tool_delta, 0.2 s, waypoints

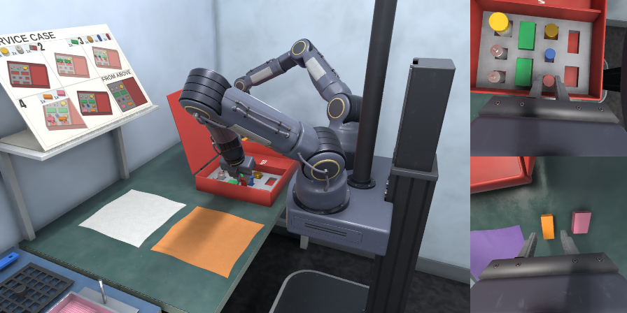R 27 588 1565, 0 100 -1, -87 0 49, 49. L 15 587 1071, 21 87 44, 90 0 -44, 23. Base. Camera 657, -1 42 91, 100 3 0

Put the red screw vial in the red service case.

R500500500 L498500503500500500497 B500500500
